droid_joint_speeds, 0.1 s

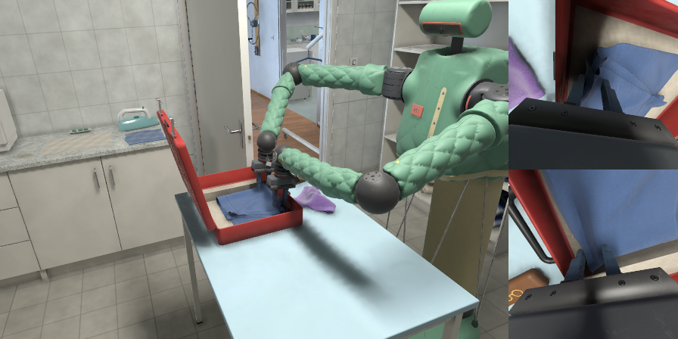R joints 95 65 -120 116 -107 62 -34, 670 -385 55, 13 0 -99, 99 0 13, 31. L joints 74 9 -95 97 66 -84 -1, 672 -205 56, 13 0 -99, 99 0 13, 31. Torso joints 726. Base. Camera 1218 1010 808, -31 -86 -41, -93 36 -4

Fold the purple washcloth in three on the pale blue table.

[0.11, 0.02, 0.05, 0.03, 0.16, 0.18, -0.07, 0.69, 0.12, 0.01, 0.03, 0.04, 0.19, -0.03, 0.00, 0.69, -0.004, 0.000, 0.000, 0.00]
